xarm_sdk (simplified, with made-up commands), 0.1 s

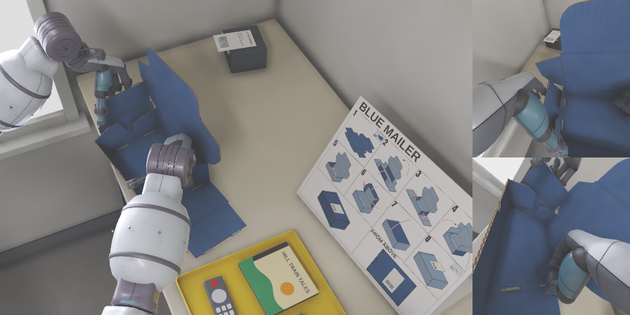R 722 37 35, 27 -5 -96, 50 86 10, 0, tips 23 40 132, 29 58 133, 9 57 78. L 659 258 132, -12 -33 -93, -83 -49 28, 84, tips 22 13 152, 22 -128 153, 9 -54 93. Base. Camera 300 -715 1141, 38 50 -77, 80 -61 0
right.set_servo_cartesian([722.0, 36.9, 35.1, 174.3, 14.6, 148.7])
right.set_gripper_position(0)
right.move_thumb(23.1, 39.9, 131.8)
right.move_index(29.3, 58.3, 132.8)
right.move_middle(8.7, 56.5, 78.2)
left.set_servo_cartesian([658.6, 258.3, 131.8, 163.2, -12.4, -55.6])
left.set_gripper_position(598)
left.move_thumb(21.9, 12.8, 151.9)
left.move_index(21.6, -128.2, 153.1)
left.move_middle(8.8, -54.4, 92.7)
base.move(0.0, 0.0, 0.0)

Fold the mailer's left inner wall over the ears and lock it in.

right.set_servo_cartesian([721.2, 37.0, 26.4, 174.3, 14.6, 148.7])
right.move_thumb(26.7, 54.4, 126.1)
right.move_index(31.2, 46.4, 124.2)
right.move_middle(8.7, 56.2, 78.9)
left.set_servo_cartesian([645.7, 259.4, 124.6, 167.8, -14.6, -56.7])
left.set_gripper_position(504)
left.move_thumb(21.9, 2.8, 154.9)
left.move_index(21.6, -117.2, 156.1)
left.move_middle(8.8, -54.4, 90.8)
base.move(0.0, -0.1, 0.0)
